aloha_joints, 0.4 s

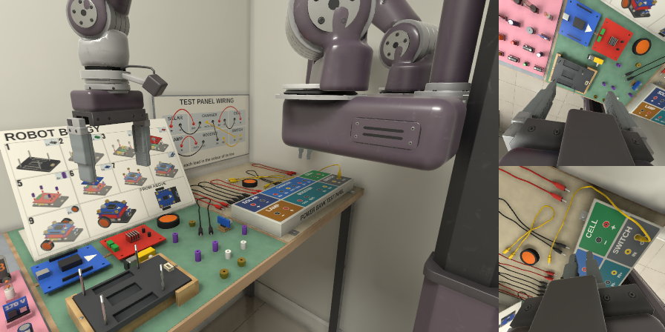R joints 15 41 23 113 4 -5 35, 392 -281 126, 13 -4 -99, -81 -58 -8, 19. L joints 41 15 32 108 0 23 -23, 309 401 233, 1 0 -100, 30 -95 0, 94. Torso joints 833. Base. Camera -158 550 358, 68 -68 -27, -70 -71 1
[0.708, 0.268, 0.565, 1.892, 0.005, 0.409, -0.407, 1.00, 0.270, 0.711, 0.400, 1.973, 0.069, -0.083, 0.613, 0.20, 0.833, 0.000, 0.000, 0.000]

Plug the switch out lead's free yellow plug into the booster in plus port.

[0.708, 0.268, 0.565, 1.892, 0.007, 0.410, -0.409, 1.00, 0.083, 0.890, 0.273, 1.747, -0.003, 0.167, 1.125, 0.19, 0.833, 0.000, 0.000, 0.000]
